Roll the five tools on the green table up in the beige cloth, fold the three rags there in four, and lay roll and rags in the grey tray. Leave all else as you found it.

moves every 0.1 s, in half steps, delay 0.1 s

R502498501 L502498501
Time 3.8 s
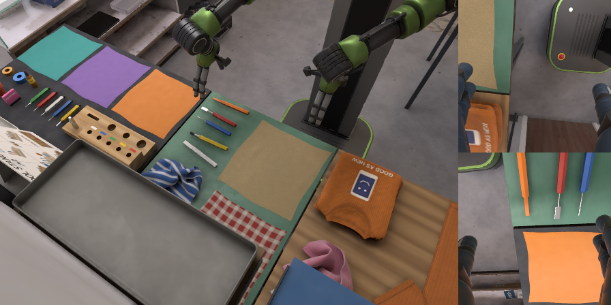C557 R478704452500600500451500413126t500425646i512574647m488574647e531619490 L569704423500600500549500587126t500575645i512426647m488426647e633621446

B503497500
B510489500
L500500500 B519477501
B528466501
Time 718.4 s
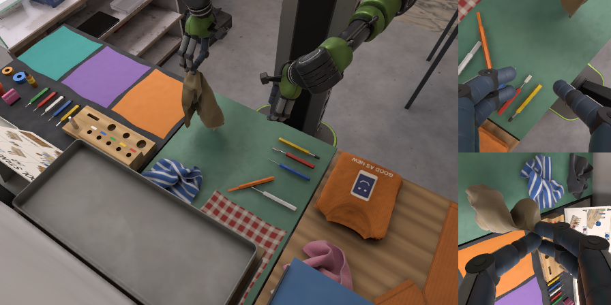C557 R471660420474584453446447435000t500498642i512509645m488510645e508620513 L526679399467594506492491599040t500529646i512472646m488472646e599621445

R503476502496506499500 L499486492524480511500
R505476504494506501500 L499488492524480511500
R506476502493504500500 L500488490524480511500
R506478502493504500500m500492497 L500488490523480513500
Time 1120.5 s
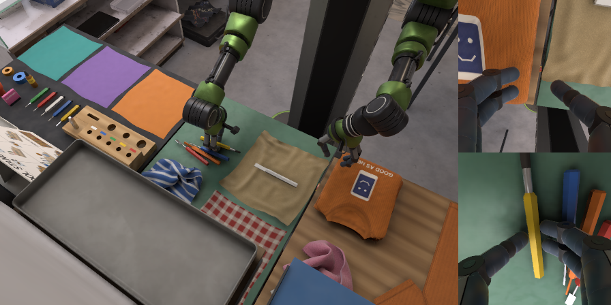C557 R483729405499600498457498410012t500485646i512514647m488514647e511639461 L573711378504600498413504549034t500527645i512475647m488475647e627642445

Ri500497499m500499500
Rt500506497i500494497m500496498
Rt500511495i500491497m500493497
Rt500514494i500489496m500491496
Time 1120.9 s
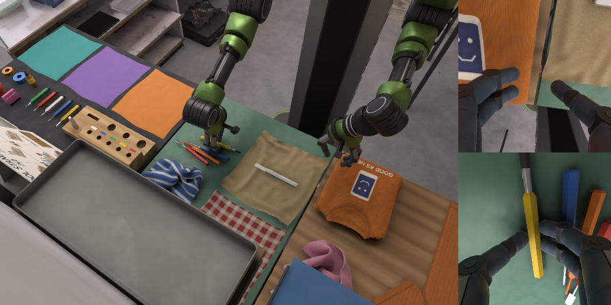C557 R483729405499600498457498410010t500486645i512513647m488513647e511639461 L573711378504600498413504549034t500527645i512475647m488475647e627642445

Rm500491496
hold
Rt500512495i500489496
hold
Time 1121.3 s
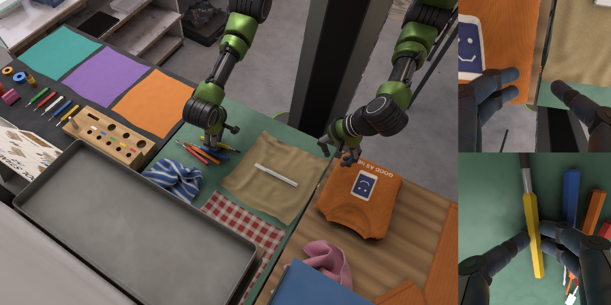C557 R483729405499600498457498410008t500487645i512512647m488513646e511639461 L573711378504600498413504549034t500527645i512475647m488475647e627642445

hold
R499500502
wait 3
R502484501495504504500
R503470502489510504500
R506460502485514506500
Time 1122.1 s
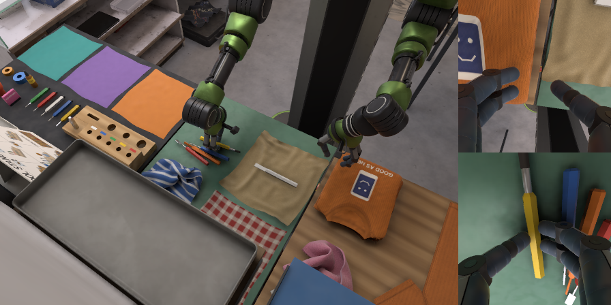C557 R483728405498600497456496410008t500487645i512512647m488513646e512640463 L573711378504600498413504549034t500527645i512475647m488475647e627642445

R510464500485514506500
R523468493484510508500
R540474480483506510500
R565478467483502510500
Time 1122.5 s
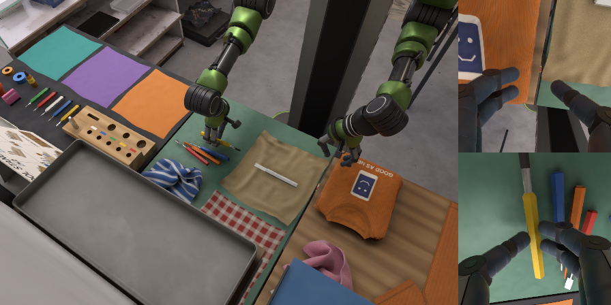C557 R484723404494599489450488414008t500487645i512512647m488513646e516641469 L573711378504600498413504549034t500527645i512475647m488475647e627642445

R587482455483502510500
R599486449481502508500
R603488447481502508500
R603496447484502508500
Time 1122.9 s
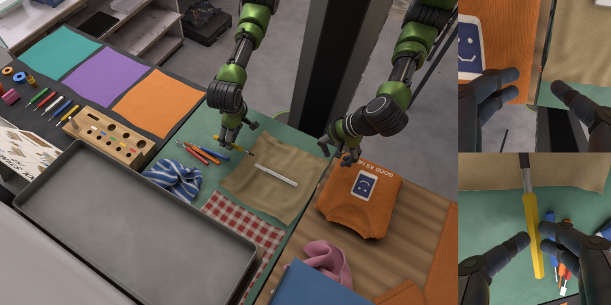C557 R499719395487597478450474417008t500487645i512512647m488513646e521642475 L573711378504600498413504549034t500527645i512475647m488475647e627642445

R603502447486502509500
R603510447487502508500
R600514451487502508500
R586516460488502506500
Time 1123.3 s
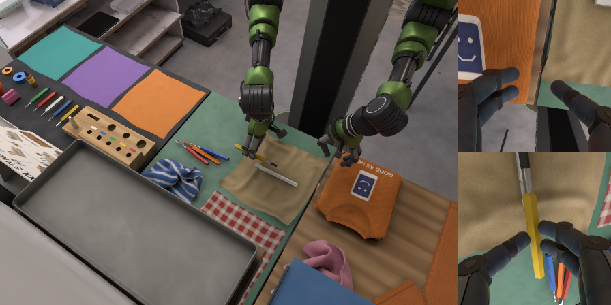C557 R517720386481594470451465420008t500487645i512512647m488513646e523642472 L573711378504600498413504549034t500527645i512475647m488475647e627642445

R567516468488502506500
R540516480490502503500
R523518490
R508518496497500500500
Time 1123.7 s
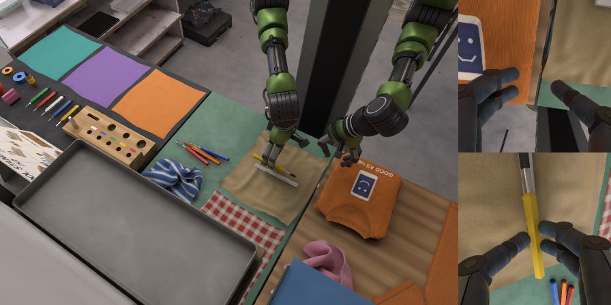C557 R527722381477591465451458423008t500487645i512512647m488513646e525642470 L573711378503600498413504549034t500527645i512475647m488475647e627642445

R504518498
R501518498
R501516498
R501512498
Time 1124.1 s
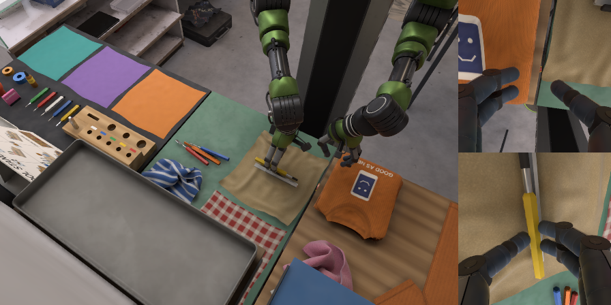C557 R528726379477591464451457424008t500487645i512512647m488513646e525641467 L573711378503600498413504549034t500527645i512475647m488475647e627642445

hold
hold
hold
Rt500509497i500492497m500493497
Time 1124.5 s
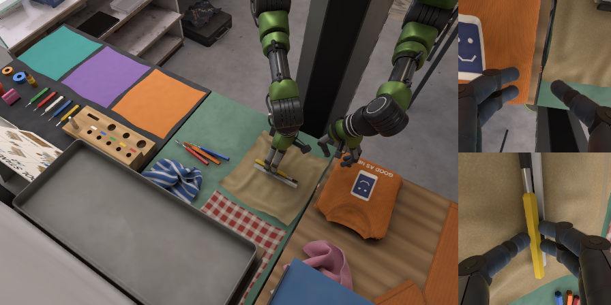C557 R528727379477590464451457424008t500487645i512512647m488513646e526641467 L573711378503600498413504549034t500527645i512475647m488475647e627642445

Rt500503499i500497499m500497499
Rt500499500i500501500m500501500
Rt500498500i500502500m500502500
Rt500497500i500503500m500504500
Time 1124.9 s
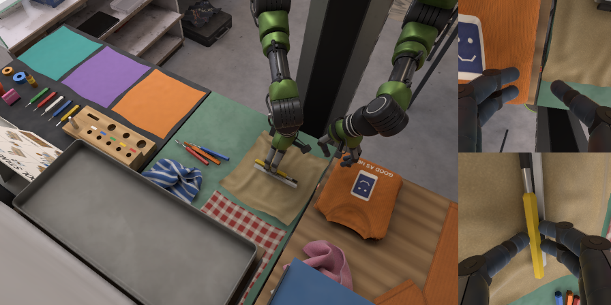C557 R528727379477591464451458424011t500485645i512513647m488514646e526641467 L573711378503600498413504549034t500527645i512475647m488475647e627642445

Rt500496500i500504500m500504500
Rt500497500i500505500
hold
Rt500499500
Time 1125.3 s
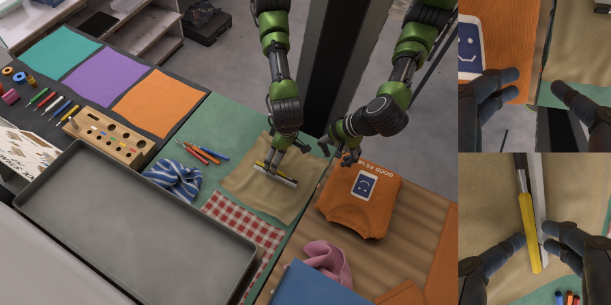C557 R528727379477591464451458424019t500482645i512517647m488517647e526641467 L573711378503600498413504549034t500527645i512475647m488475647e627642445

hold
hold
R501484506
R503470510i500500499
R502462511
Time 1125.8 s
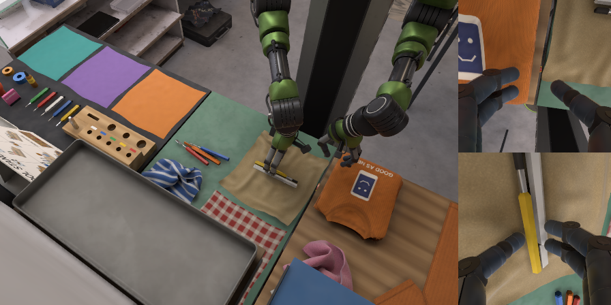C557 R528727379477591464451458424020t500481645i512519647m488518647e525641467 L573711378503600498413504549034t500527645i512475647m488475647e627642445

R496466512501500498500
R480470513506498495500
R461474515513498492500
R434478520517496490500
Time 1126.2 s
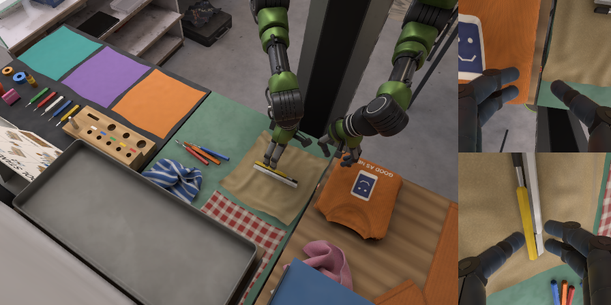C557 R527720381479592466451460423020t500481645i512519646m488518647e525642470 L573711378503600498413504549034t500527645i512475647m488475647e627642445

R413482529518496489500
R399486534520496487500
R397490537520496487500
R402496536518496489500
